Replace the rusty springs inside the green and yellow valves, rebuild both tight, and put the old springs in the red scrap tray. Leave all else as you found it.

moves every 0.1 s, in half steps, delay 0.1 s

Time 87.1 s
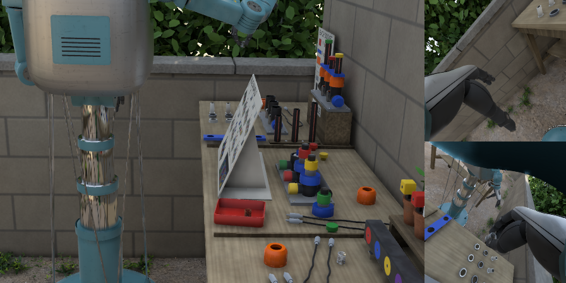C518 R533581813500600500400500499010t516535624i522562625m504558625e532551756 L413644802500600500499500400096t515512623i521394624m504394625e344600750

B454478492
B449475491
B445473490
B443472490
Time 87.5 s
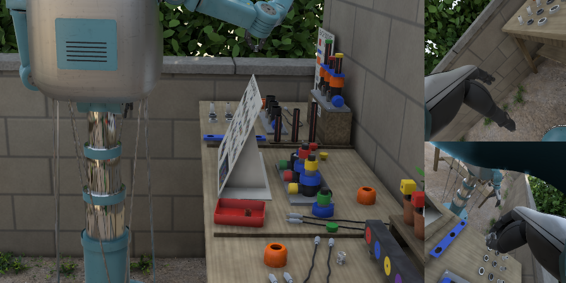C518 R543581791500600500400500502010t516535624i522562625m504558625e542551733 L423644784500600500497500400096t515512623i521394624m504394625e354600731

B441472490
B439471489
B439471489
B440471489
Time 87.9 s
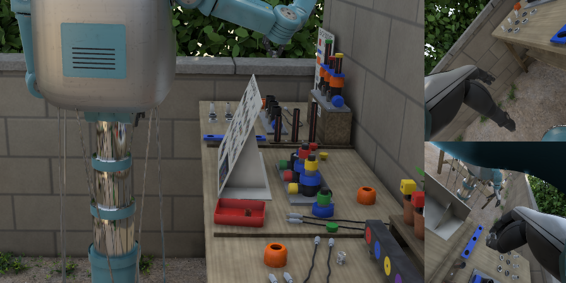C518 R559581756500600500400500505010t516535624i522562625m504558625e554551701 L439644752500600500493500400096t515512623i521394624m504394625e366600705

B442472490
B445473490
B449475491
B454478492
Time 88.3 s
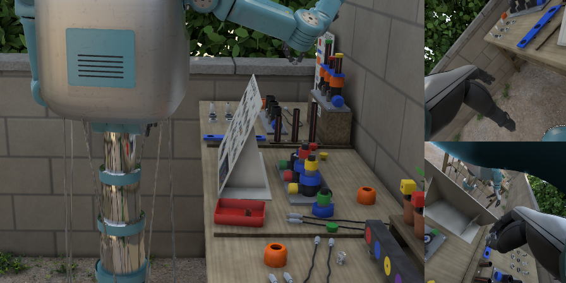C518 R572581724500600500400500508010t516535624i522562625m504558625e566551670 L452644725500600500490500401096t515512623i521394624m504394625e378600680

B459481493
B466483494
B473486495
B479490496
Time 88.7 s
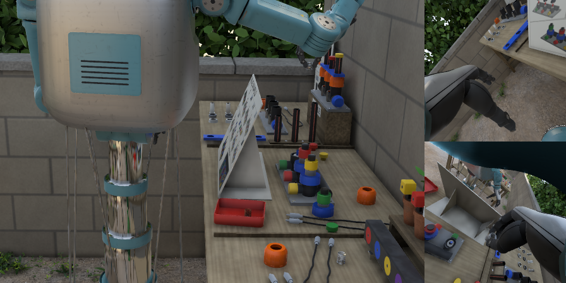C518 R580581703500600500401500511010t516535624i522562625m504558625e573551647 L460644706500600500488500401096t515512623i521394624m504394625e386600662

B487494497
B495497499
hold
hold
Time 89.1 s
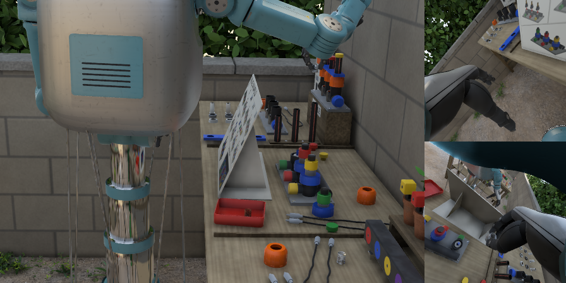C518 R582581697500600500401500511010t516535624i522562625m504558625e576551640 L462644701500600500487500401096t515512623i521394624m504394625e388600656

hold
hold
R497514497e502498491
R495534495500498500500e505494480
